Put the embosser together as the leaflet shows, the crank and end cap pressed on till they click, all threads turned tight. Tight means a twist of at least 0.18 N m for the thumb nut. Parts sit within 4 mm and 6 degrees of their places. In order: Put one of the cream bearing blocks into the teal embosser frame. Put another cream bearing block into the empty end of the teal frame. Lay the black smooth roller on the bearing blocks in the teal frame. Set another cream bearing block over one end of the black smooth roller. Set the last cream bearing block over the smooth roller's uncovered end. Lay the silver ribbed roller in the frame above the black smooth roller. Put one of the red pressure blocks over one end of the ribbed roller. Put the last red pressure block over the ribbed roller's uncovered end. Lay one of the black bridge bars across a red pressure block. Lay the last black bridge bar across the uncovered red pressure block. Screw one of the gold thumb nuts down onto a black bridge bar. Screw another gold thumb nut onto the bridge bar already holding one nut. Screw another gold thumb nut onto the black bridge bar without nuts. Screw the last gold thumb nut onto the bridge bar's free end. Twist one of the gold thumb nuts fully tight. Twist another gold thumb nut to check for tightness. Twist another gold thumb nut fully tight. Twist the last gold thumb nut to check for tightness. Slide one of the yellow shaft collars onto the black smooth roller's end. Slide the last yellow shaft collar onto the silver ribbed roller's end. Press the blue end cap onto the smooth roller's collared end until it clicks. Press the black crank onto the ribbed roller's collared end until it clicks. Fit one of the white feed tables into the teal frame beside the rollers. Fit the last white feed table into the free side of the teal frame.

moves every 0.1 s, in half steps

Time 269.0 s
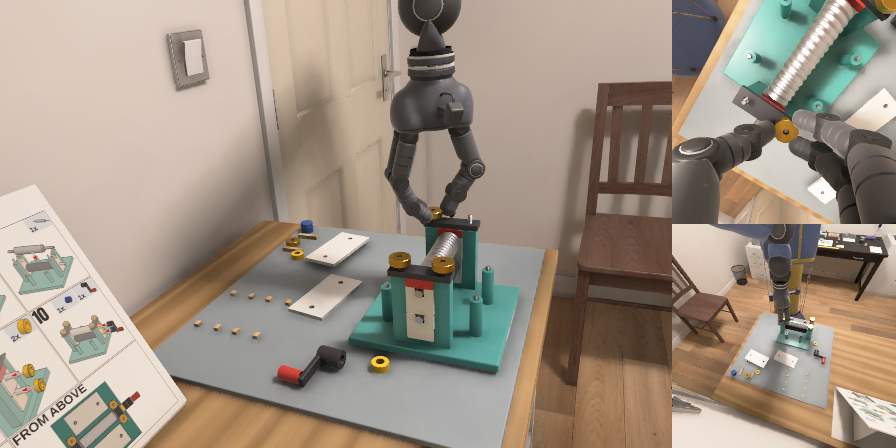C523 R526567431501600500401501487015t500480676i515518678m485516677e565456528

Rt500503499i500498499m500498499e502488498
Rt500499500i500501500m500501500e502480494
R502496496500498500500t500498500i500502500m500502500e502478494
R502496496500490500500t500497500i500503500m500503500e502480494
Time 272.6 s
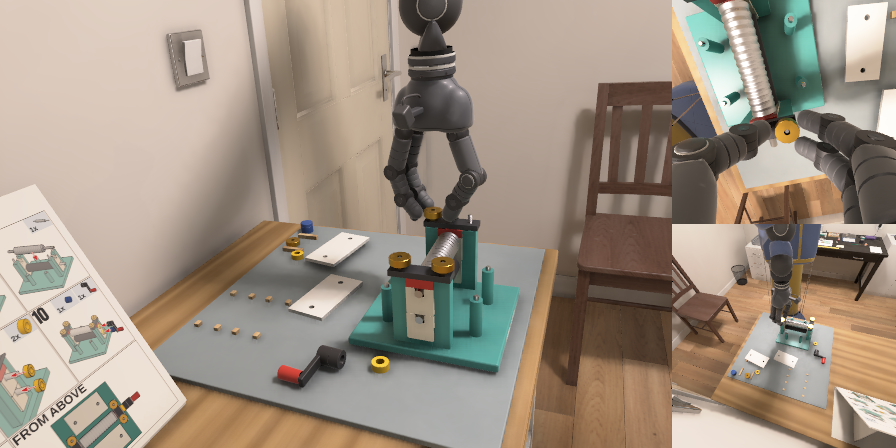C523 R526567431501600500420500560025t500475677i515523678m485523678e571416507

hold
hold
R502498498
Rt500505500i500495500m500496500
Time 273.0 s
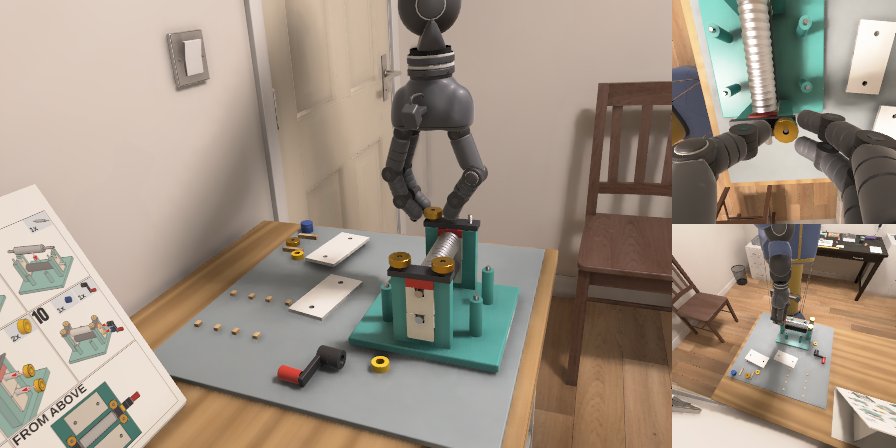C523 R526567431501600500415501553025t500475677i515523678m485523678e571415507

Rt500506500i500494500m500495500e494514508
Rt500506500i500494500e494520514
Rt500500499i500499499m500495500
R502498498500508500500t500505498i500496498m500497499
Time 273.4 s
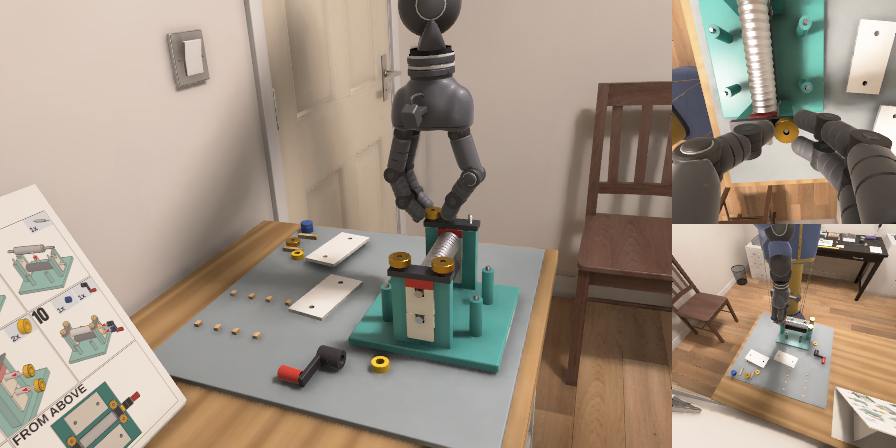C523 R526567431501600500416501554018t500479677i515519679m485519678e571417508

R502498496502542500500t500510496i500493497m500495498
R502498496502576500500t500514495i500490497m500493497
R502498498500592500500m500492497
R502496498500596500500
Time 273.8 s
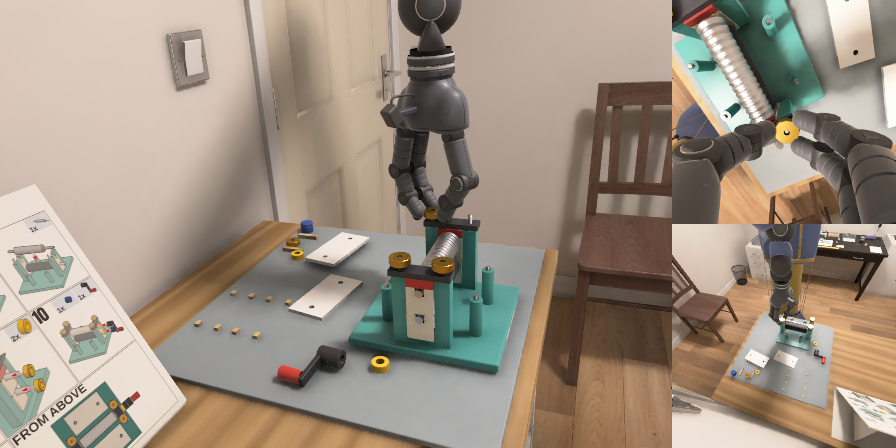C523 R526567430501600500450500586015t500480676i515518678m485518678e570422512

R502496500502596500500e494526516
R502498500502596500500m500492497
R502496498502598500500e494526516
R502496500502596500500
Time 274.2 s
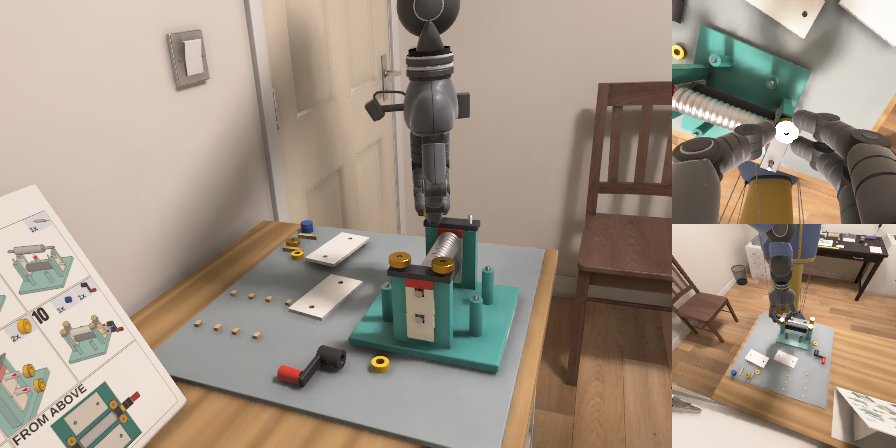C523 R526567430501600500511500599015t500480677i515518678m485518678e568427515

R504498500502596500500
R504498500500596500500e496526516
R504496500500596500500
R504496500502596500500
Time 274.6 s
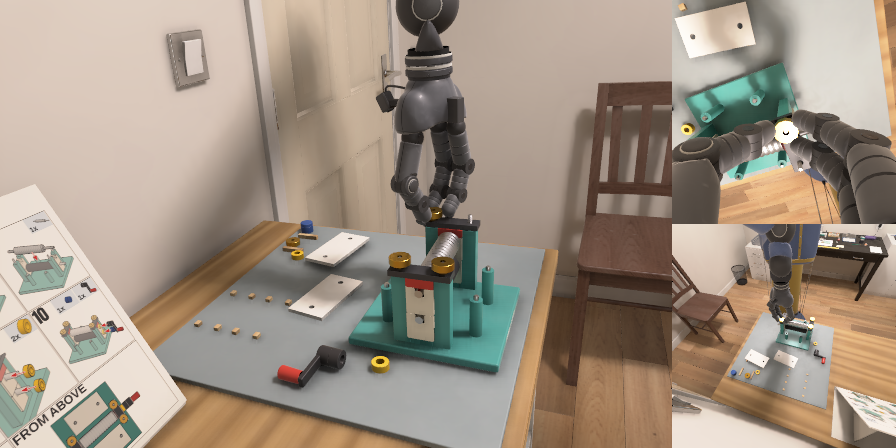C523 R525567431500600500580500560015t500480677i515517678m485518678e568432518

R504496498502596500500e494528512
R506498498500596500500
R506496498500596498500e498524514
R506496498500596498500
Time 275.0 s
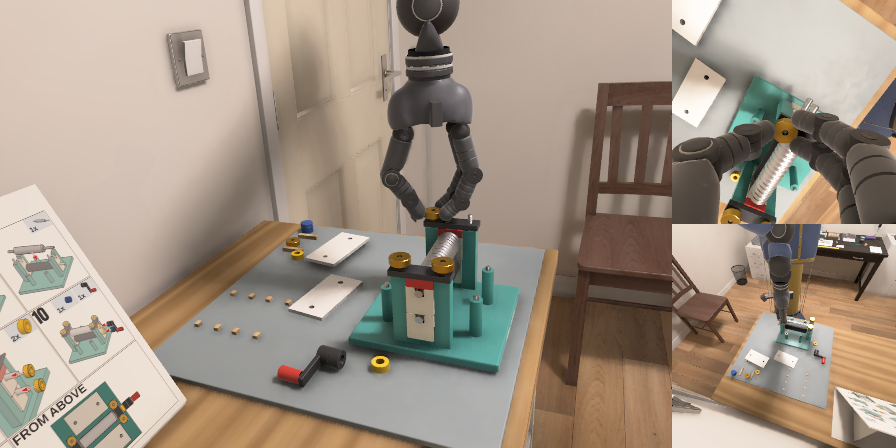C523 R525567431500600500600500492015t500479677i515517678m485517678e567437521

R506496498502596500500
R506496498502596500500e496524510
R504496496500596500500
R504496496500596500500e498522510
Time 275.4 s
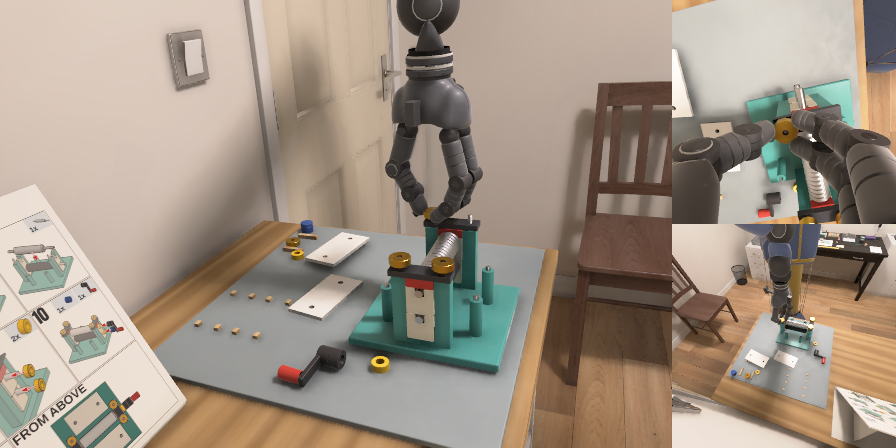C523 R525567431500600500569500428015t500479677i515517678m485517678e567442524

R506496496500596498500
R506496496500596498500e496524506
R504496496500596500500
R504496496500596500500e498520508
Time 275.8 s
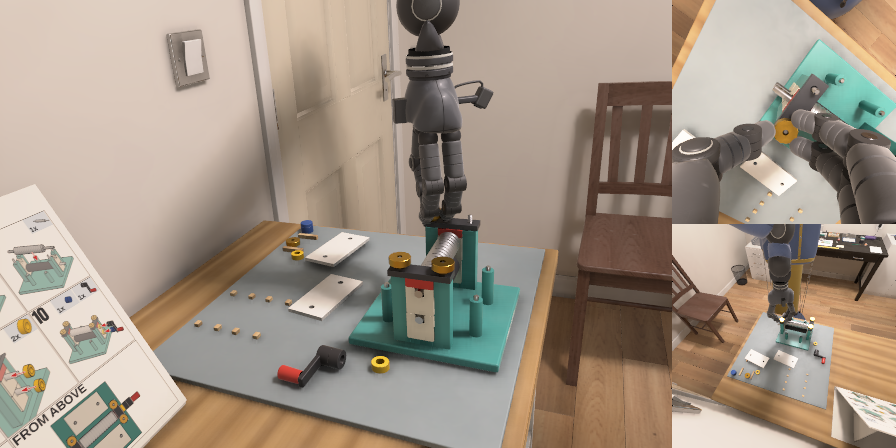C523 R526567432500600500513500401015t500479677i515517678m485517678e566446525

R504496496500596500500
R504496494500596500500
R504496494500596500500e498522506
R504496496500596500500
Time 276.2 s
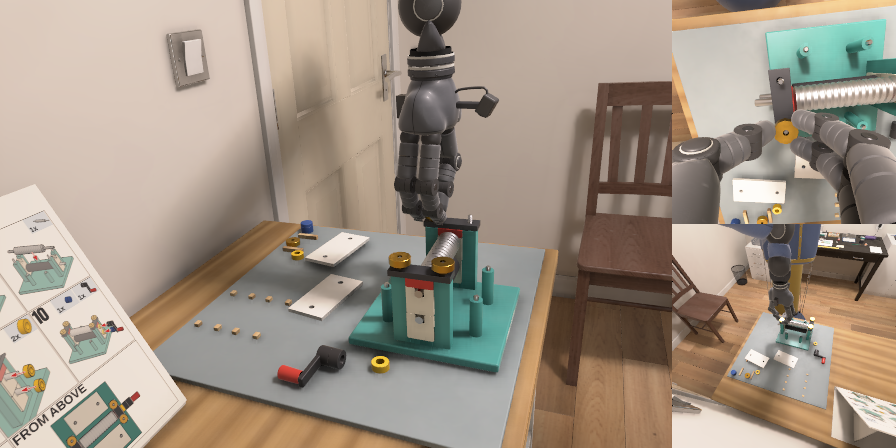C523 R526567431500600500437500422015t500480677i515517678m485518678e566450527

R502496494502596500500e496520504
R502496496502596500500
R502496496500584500500e498516502
R502496496500548500500
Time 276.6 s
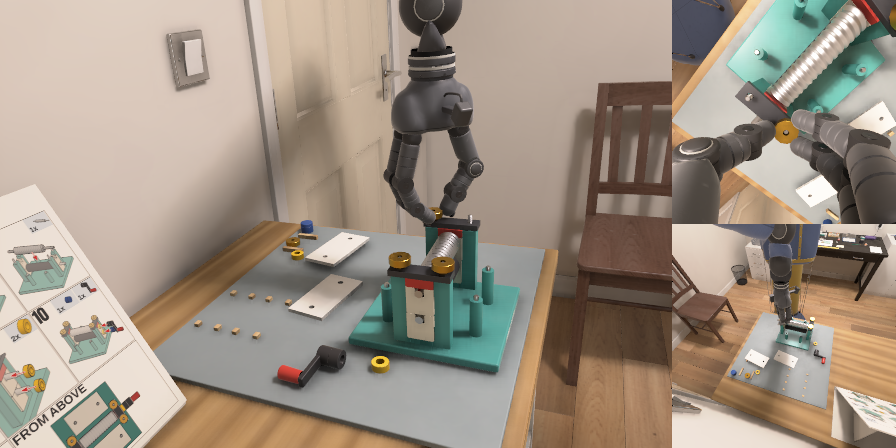C523 R526567431500600500403500474015t500480677i515517678m485518678e565454527

hold
hold
Rt500511496i500493498e502494502
Rt500505498i500497499m500497499e502484496
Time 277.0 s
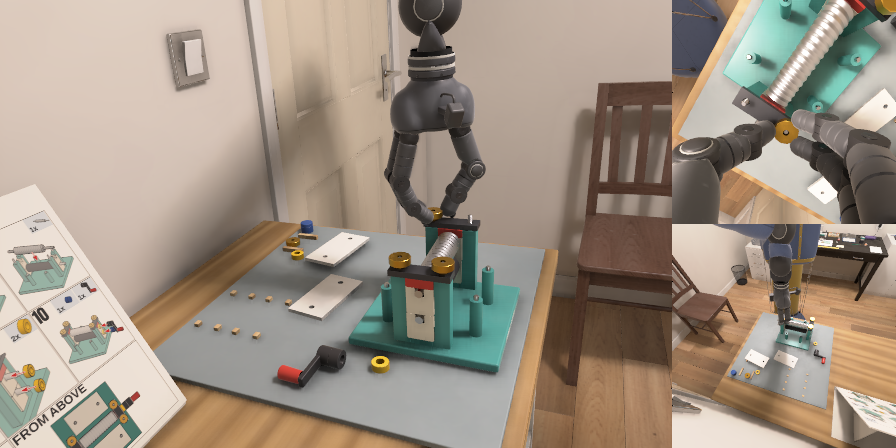C523 R526567431501600500401501487015t500480677i515517678m485518678e565453527

R502496496500498500500t500499500i500501500m500501500e504478496
R502496498500492500500t500498500i500502500m500502500e504480498
R502496498500458500500t500497500i500503500m500503500e504482498
R502498498500424500500t500497500i500503500m500503500
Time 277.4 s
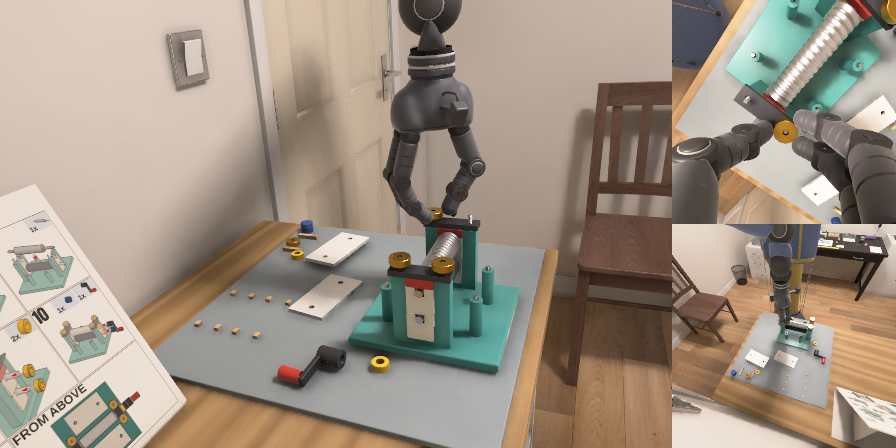C523 R526567431500600500404500473020t500477677i515519678m485520678e566448525

R502498500500408500500e504486500
R500496500498404500500m500502500
R502496498498404500500i500502500m500501500e504482496
R502498498500404500500
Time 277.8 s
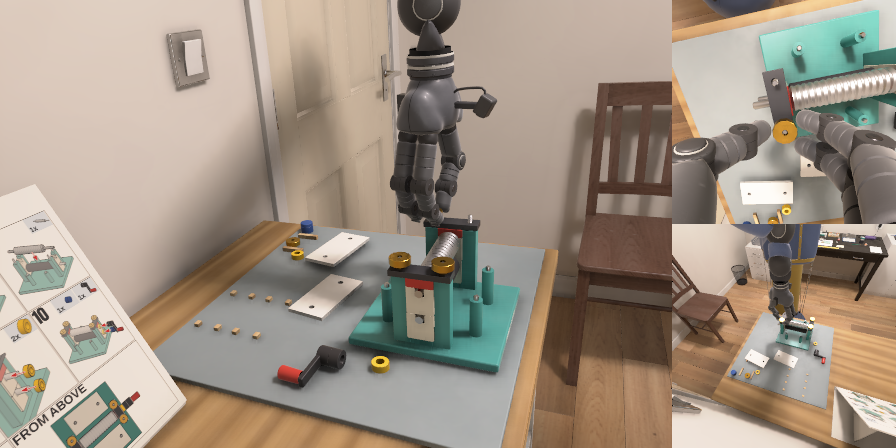C523 R526567431501600500437500422024t500475677i515522679m485522678e566444524

R502496498500402500500t500501500
R502498498500404500500e502484494
R500498498500406502500
R500498498500408502500e500498500
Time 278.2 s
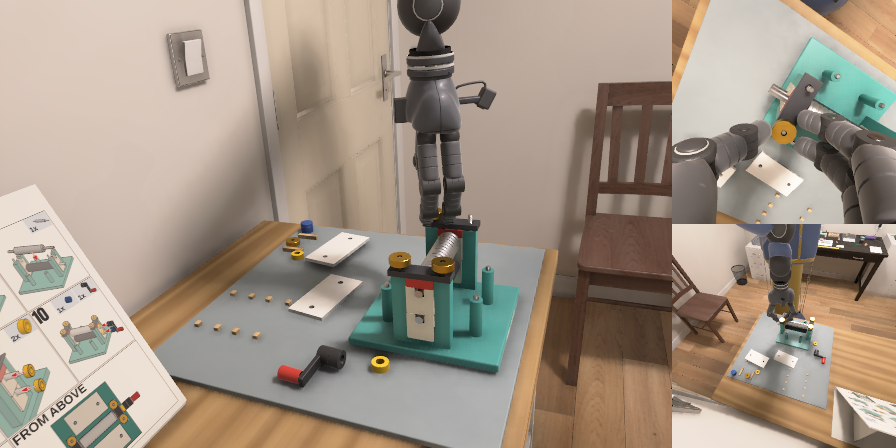C523 R526567431500600500513500401025t500476677i515523679m485523678e567440522

R500496498500410500500
R500496498500410500500
R502496496500406500500e502484492
R502498496500404500500
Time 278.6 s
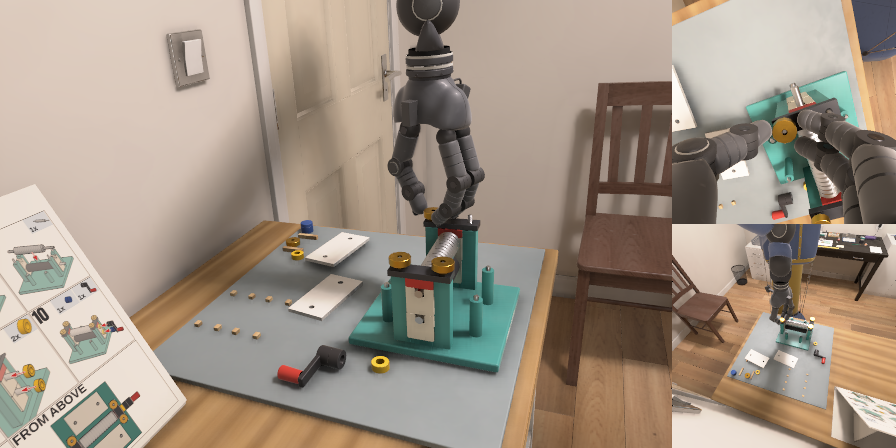C523 R526567431500600500567500426025t500476677i515523679m485523678e567438521

R502498496500404500500e502482490
R502496498498404500500
R502496498498404500500e504478490
R504498498500404500500t500500499
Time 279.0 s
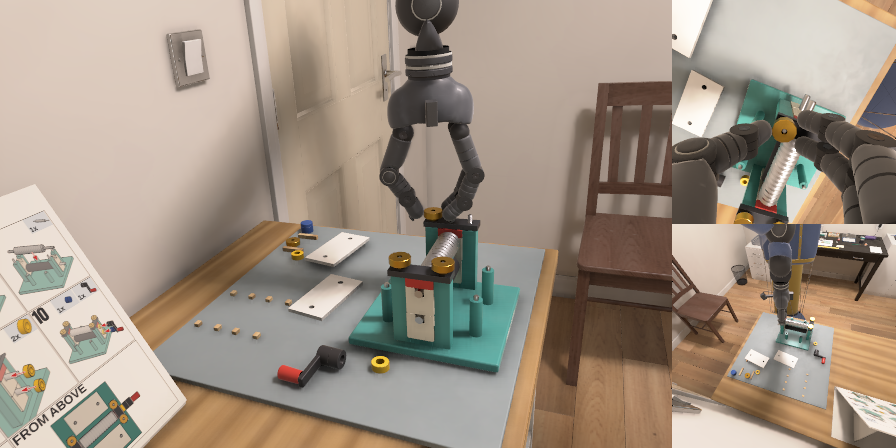C523 R526567431501600500600499498025t500476677i515523679m485523678e568433519

R502498496500404500500
R502498496500404500500e504478490
R502498496498404500500
R504496496500404502500
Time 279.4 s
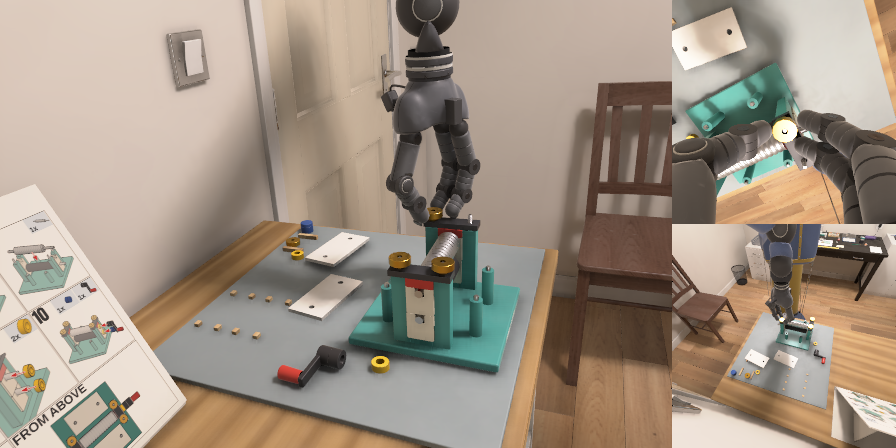C523 R526567431501600500582499558025t500476676i515523679m485523678e568428515

R504496498500404502500e504478486
R504496498500404500500
R502496498498404500500e506478488
R502496498498404500500
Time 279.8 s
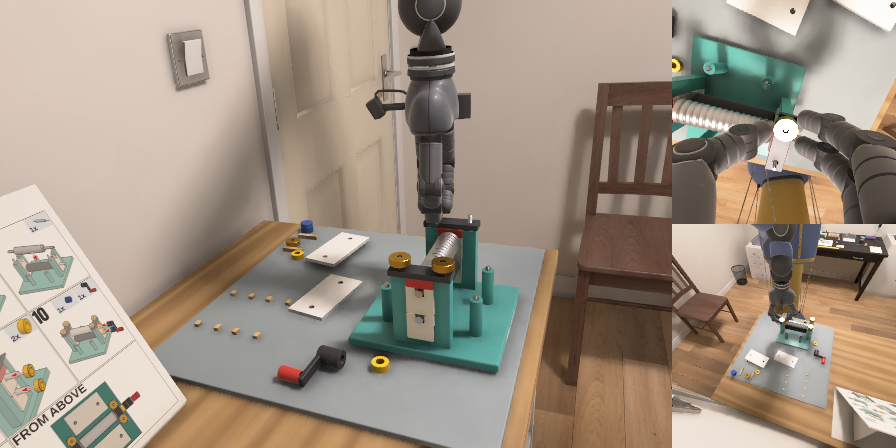C523 R526567430501600501523499597025t500476676i515523679m485523678e569422512

R504498498500404500500
R502498498500404500500e504478480
R502498498500404500500
R504496498500404500500
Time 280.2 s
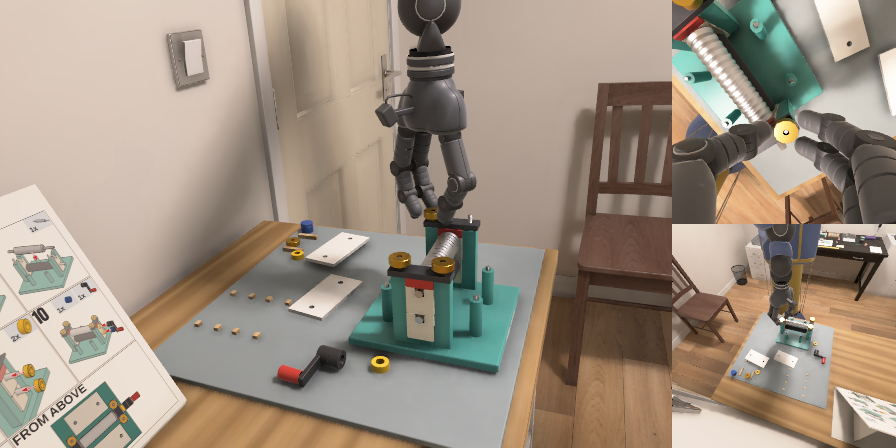C523 R526567431501600500452500588025t500476676i515523679m485523678e570417507

R504496500498412500500e504480484
R502498500498446500500
R502498498500480500500
hold
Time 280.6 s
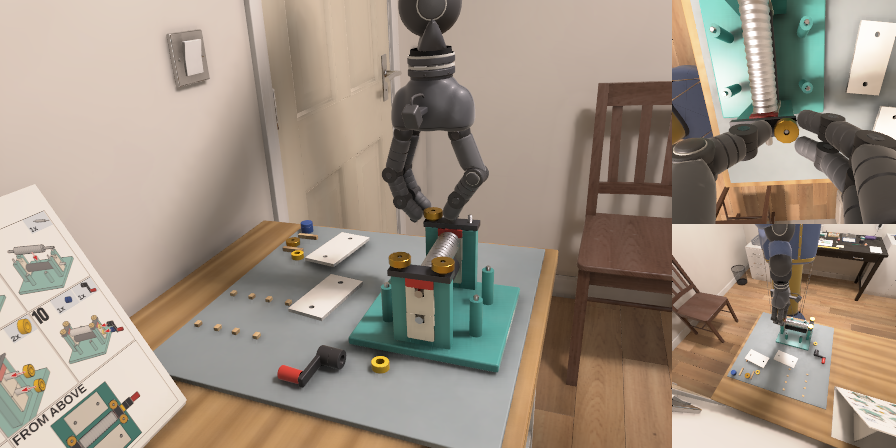C523 R526567431501600500415501553025t500476676i515523679m485523678e571413505

R502496498
Rt500503500i500495499m500496500
Ri500494499m500495500e496514512
Rt500504501i500494500m500495500e494524518
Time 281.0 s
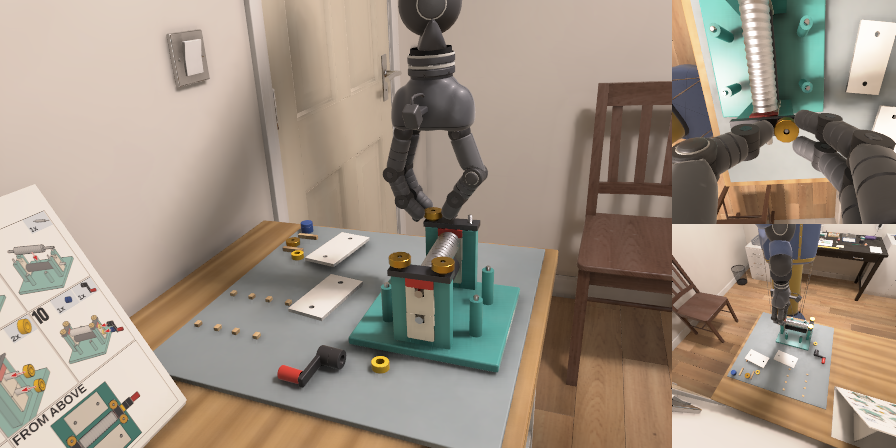C523 R526567431501600500415500553020t500478676i515520678m485520678e571414505

Rt500504501i500499500m500499500e494526520
R502498496500508500500t500499500i500499500m500499500e492534526
R502500496500542500500t500504498i500496498m500496498e486560544
R500500498502578500500t500508496i500492497m500492497
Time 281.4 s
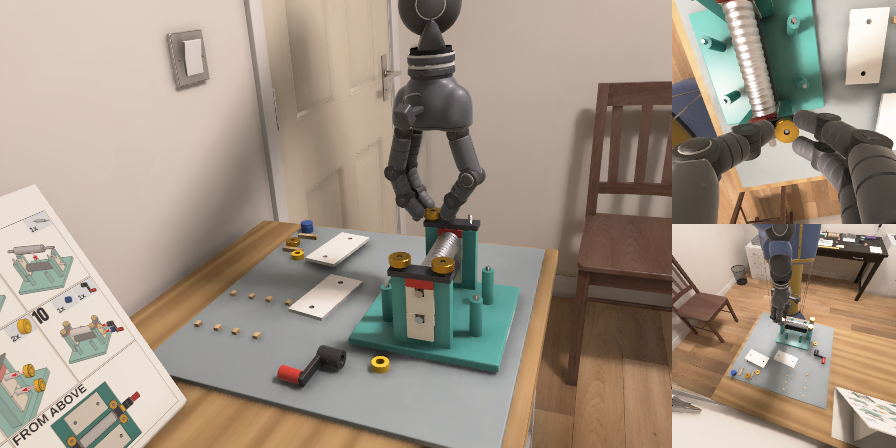C523 R526567431501600500428501570017t500479676i515518678m485519678e570421512

R500498498502592500500t500511496i500491497m500490497
R502498496502596500500
R502498498502596502500
R502498498502596500500i500492497e494528516
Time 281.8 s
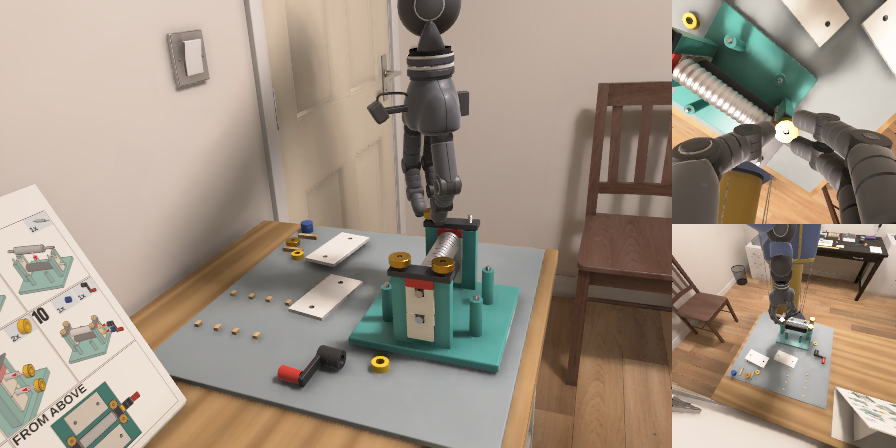C523 R526567430500600500483500599015t500480676i515518678m485518678e568429516

R502498498500596500500m500492497
R502498498500596500500
R502498500502596500500e496522512
R502498498502596500500
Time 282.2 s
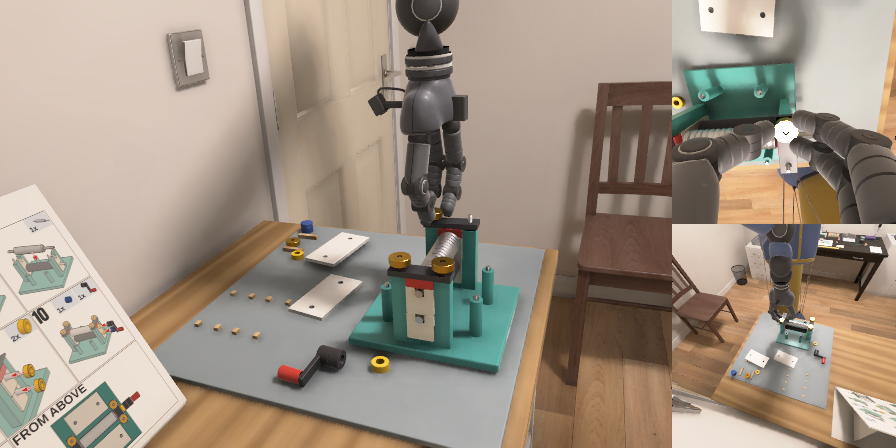C523 R525567431501600500553500585015t500479676i515517677m485517678e567434519

R504498498502596500500
R504498498502596500500e496524514
R504498498502596500500
R504498498500594500500
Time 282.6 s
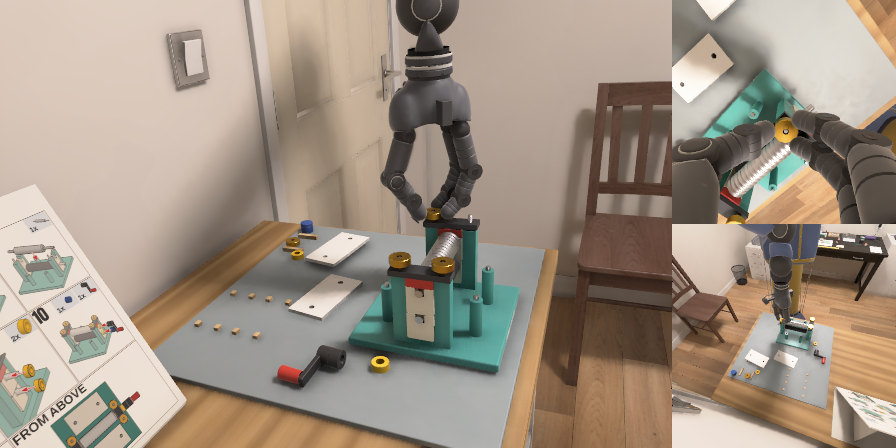C523 R525567431500600500596500529015t500479676i515517677m485517678e567439521

R504498498500590500500e500512508
R506496498500590498500e500500500
R506496496502592498500
R504498498502594500500
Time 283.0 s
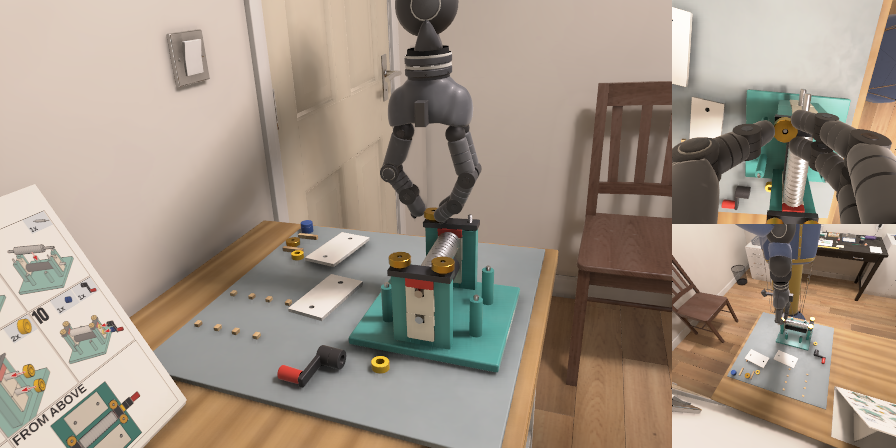C523 R525567431501600500588500453015t500479676i515516677m485517677e566441523

R504498498500596500500e498524510
R506498496500596500500
R504498496500596500500
R504498496500596498500i500495499m500494498e498522508
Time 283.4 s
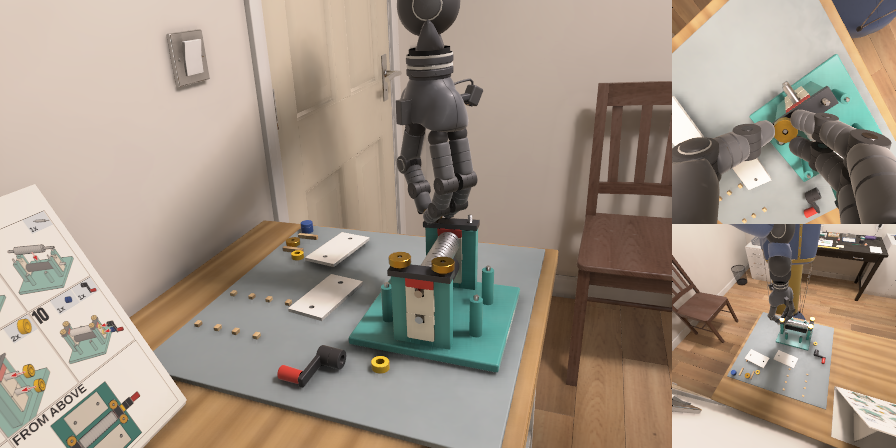C523 R526567431500600500544500410015t500479676i515516677m485517678e566446525

R504498496500598498500
R504496496500598500500t500512495i500495498
R504498496500596500500e498522508
R502498496502596500500
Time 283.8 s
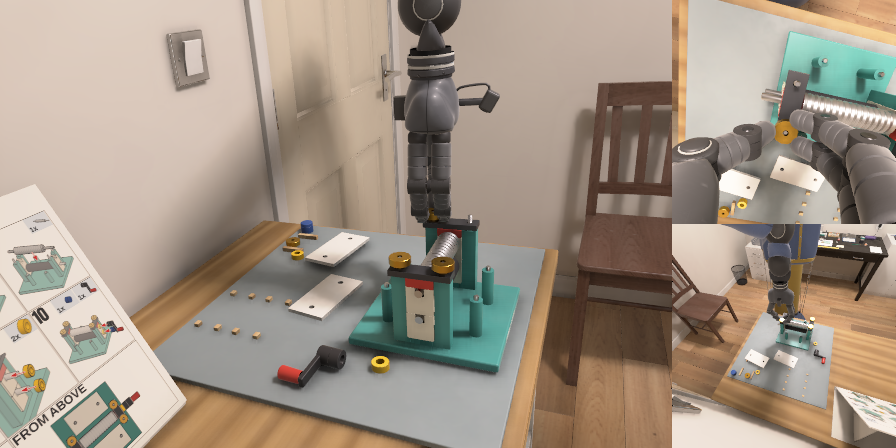C523 R526567431501600500465500406014t500480676i515515677m485519678e566449526

R502498494502596500500t500511496m500491497
R500498496500596500500e500522510
R500498496500596500500
R500498496500598500500e500518508
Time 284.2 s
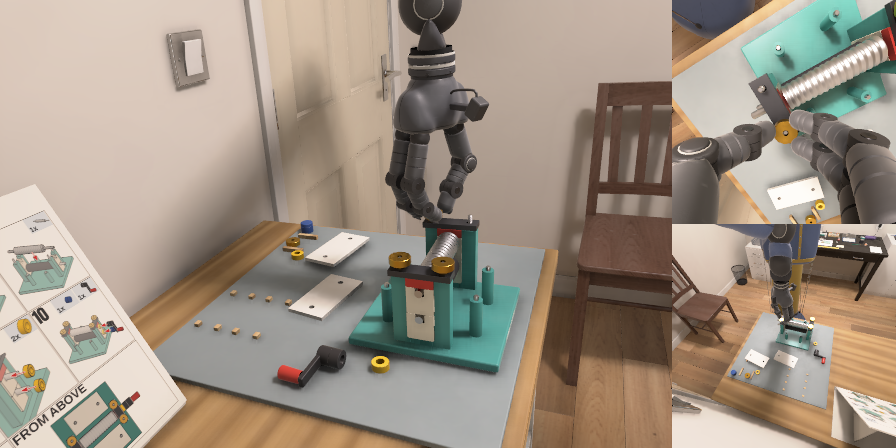C523 R526567431501600500412501453014t500480676i515514676m485519678e565453527

R500500498500592500500i500498499m500490496
R502500498500558500500
hold
R502498498500500500500i500501501m500488496
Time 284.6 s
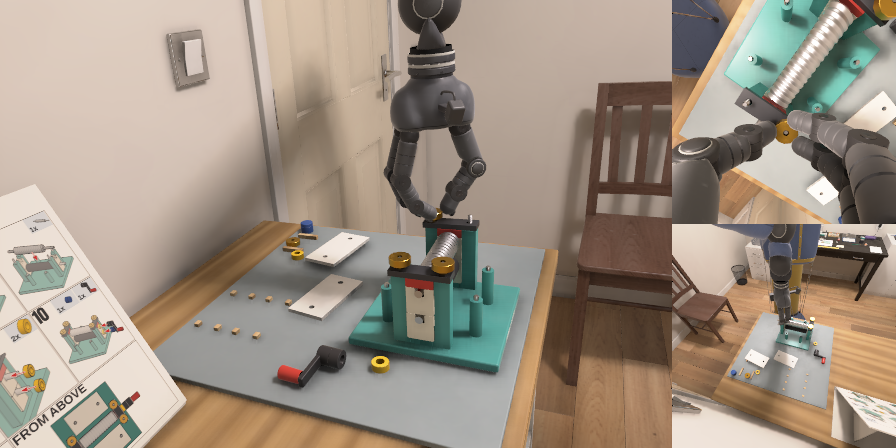C523 R526567431501600500401501485013t500481675i515513676m485520678e565455528

R502498498500496500500
hold
Rt500507498i500502502m500489497
Rt500504499i500504502m500491497
Rt500502499m500493498
Rt500501499i500502500m500497499
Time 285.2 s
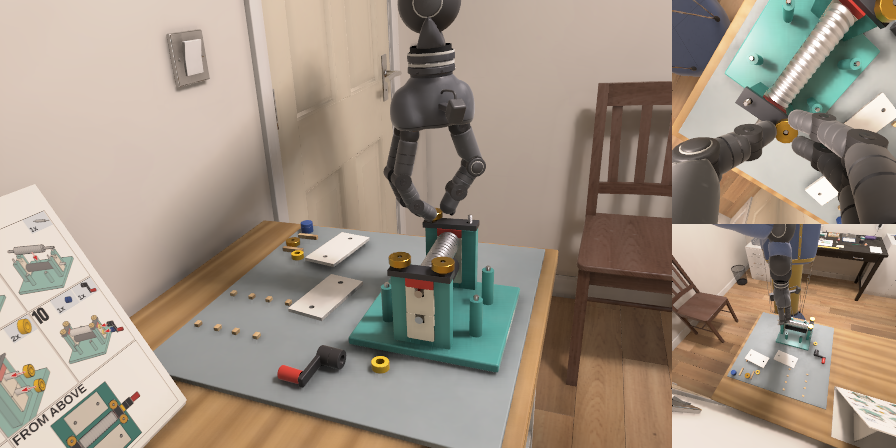C523 R526567431501600499401501484014t500480676i515514677m485520679e565455528

Rt500501500i500500499m500501500e502486498
Rt500499500i500501500m500502500e502476492
Rt500498500i500503501m500503500e502478492
Rt500496500i500505501m500504500
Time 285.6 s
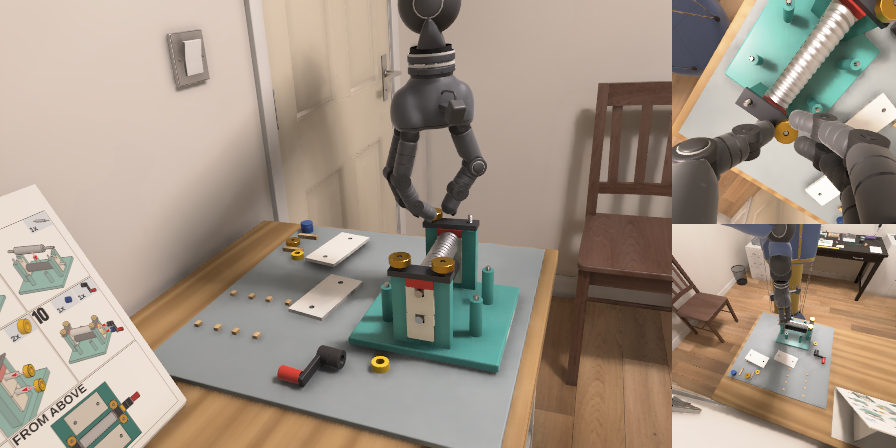C523 R526567431501600500401501484017t500478676i515514676m485522679e565451526

Rt500494500i500510501m500505499
Ri500512501m500503499
Ri500509501
R502496498500498500500t500498501i500504501m500501500
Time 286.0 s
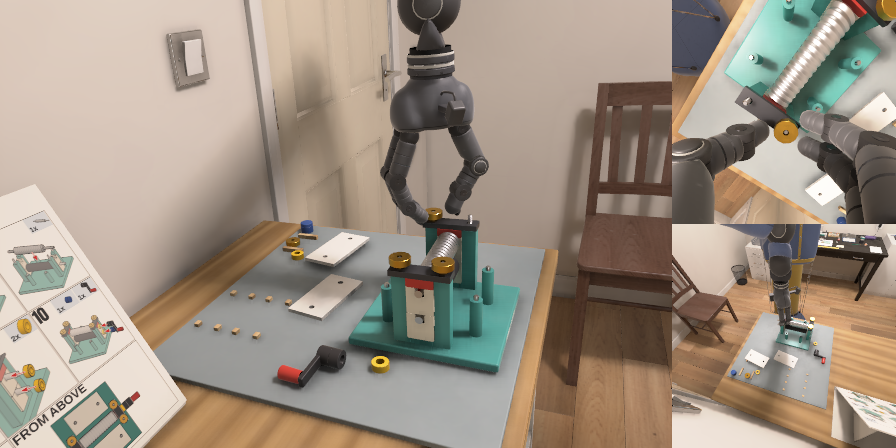C523 R526567431501600500401501484030t500473676i515526678m485526678e566450526

R496482504500488500500e506478498
R486464512500476502500e516444496
R478468516500460502500e516448498
R476488518500446500500e510476502
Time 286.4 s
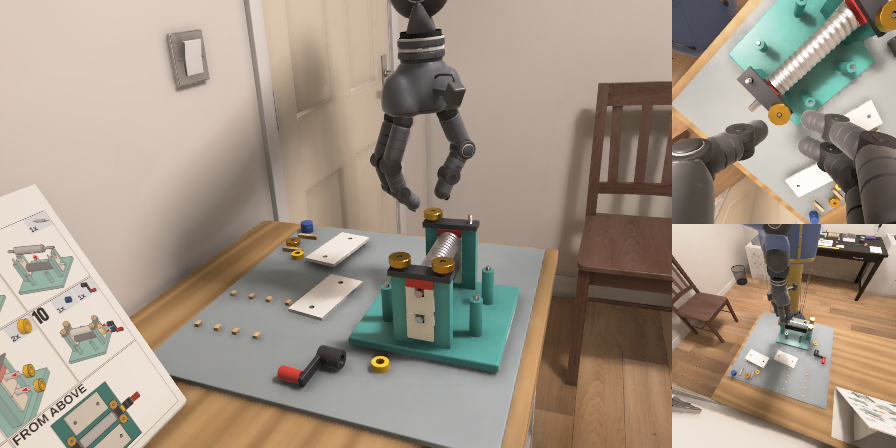C523 R523562434500600500408500462032t500472677i515527678m485526678e568441526

R468506526500438500500e506496508
R458514536500434500500e504502508
R452516540500434502500e502502506
R452516540500434502500e500512508
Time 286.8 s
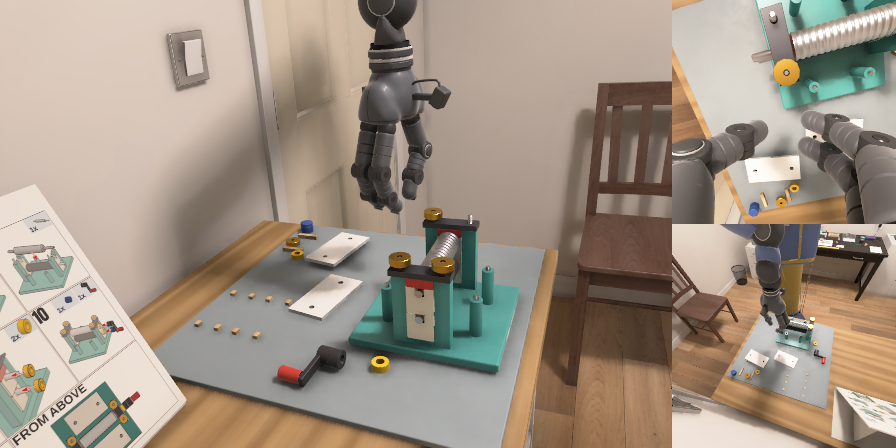C523 R515565441501600500432500427032t500472677i515527678m485526678e569440527

R454514538500434502500e500518510
R454516538500434502500e498514504
R452516538500434502500e496506498
R452516540500436502500e496500494
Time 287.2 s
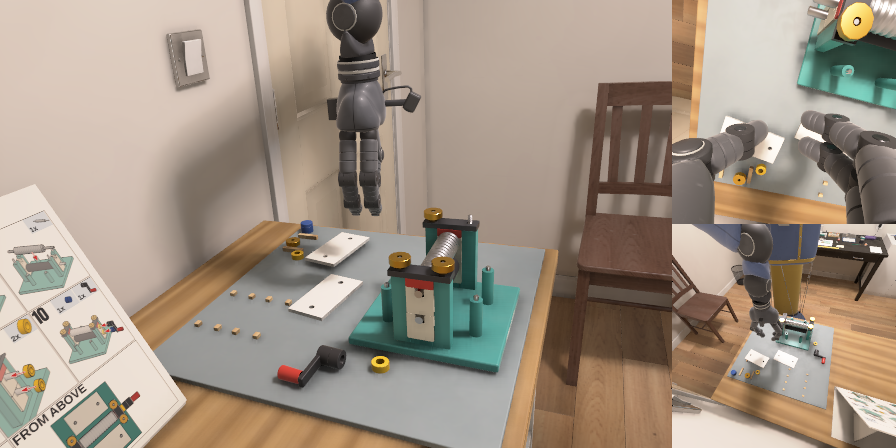C523 R503570451501600499482499402032t500472677i515527678m485526678e569442527

R452516540500434502500
R454514540500434502500
R454514538500434502500e492518498
R452514540500434502500e490536504
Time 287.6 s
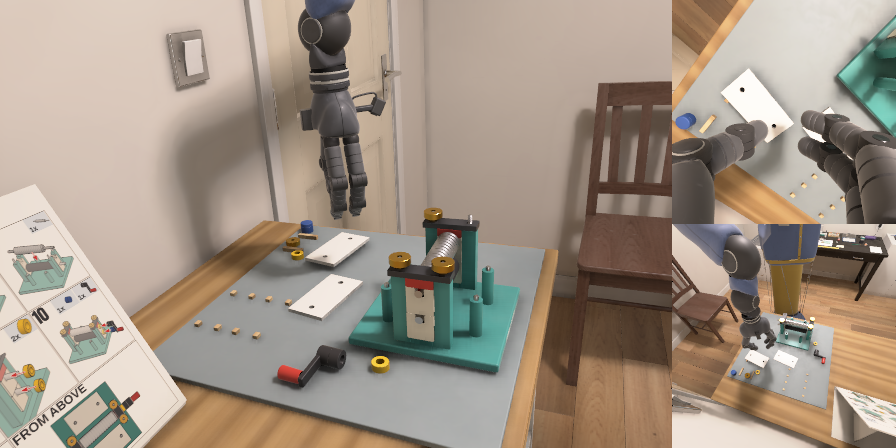C523 R492573460501600499531499405032t500472677i515527678m485526678e568443526

R452516540502436502500e488536500
R452518540502436502500e488530496
R452514538500434502500e488532496
R454516538500434502500e488526492
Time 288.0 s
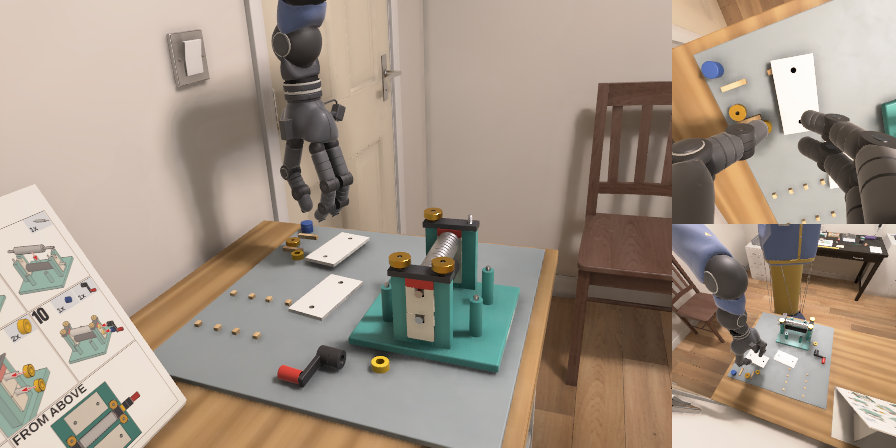C523 R481578470501600499572498431032t500472677i515527678m485526678e566449526

R458514536500434504500e486530492
R464512530502434504500e486528490
R470516526502436502500e486528488
R470516524500440502500e486534490
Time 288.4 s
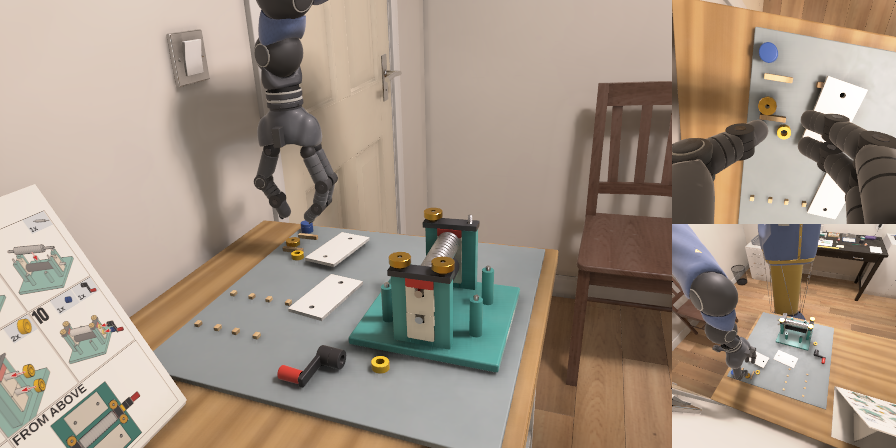C523 R473582477501600499596499473032t500472677i515527678m485526678e564454524

R474530522500444502500e484542490
R478548518502448502500e484550490
R486538510502464502500e486546492
R498516502
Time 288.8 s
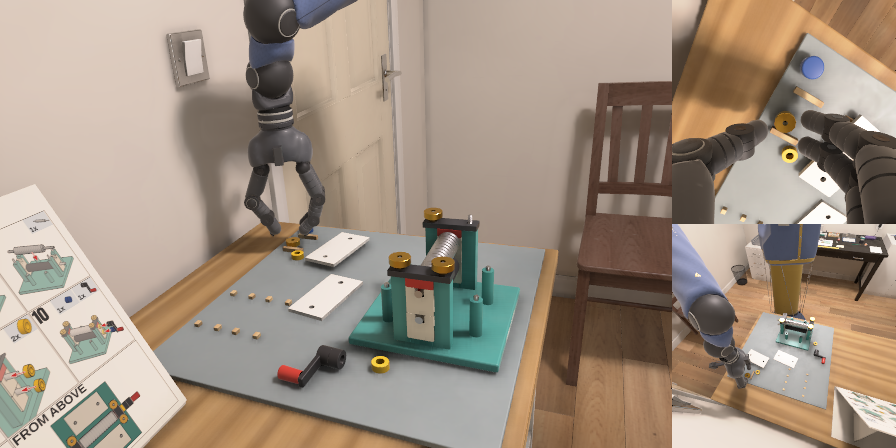C523 R468590480501600500600499504032t500472677i515527678m485526678e561462523

hold
hold
R502496498
hold
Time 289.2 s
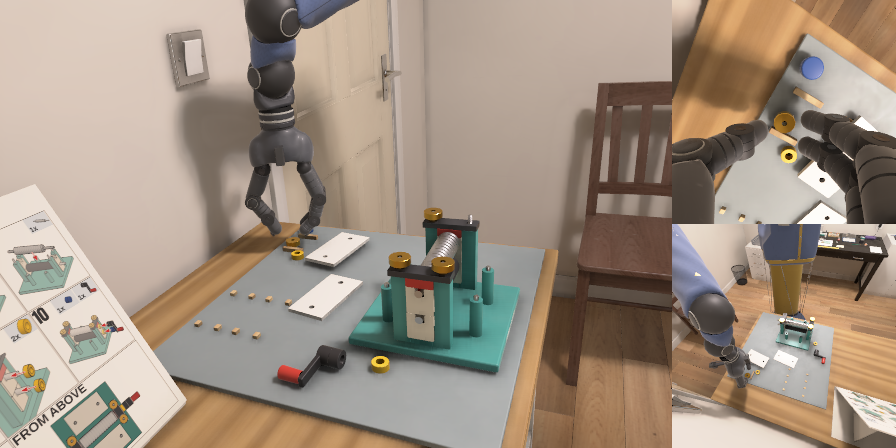C523 R469590480500600500600500504032t500472677i515527678m485526678e561462524

hold
R500498498
hold
hold
